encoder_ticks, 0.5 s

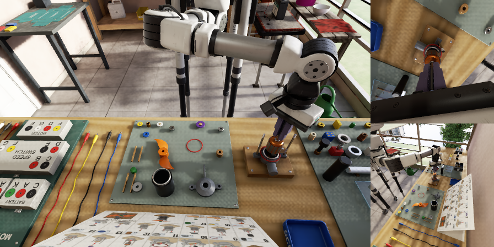R joints 29 106 -90 99 -74 88 -61, 718 187 153, 0 0 -100, -76 -65 0, 8. Torso joints 608. Base. Camera 1071 -28 582, -67 -9 -74, -7 100 -6
2381,3250,1030,3174,1202,3049,1351,8,608,0,0,2048

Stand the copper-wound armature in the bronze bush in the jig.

2381,3250,1030,3175,1201,3049,1353,23,608,0,0,2048
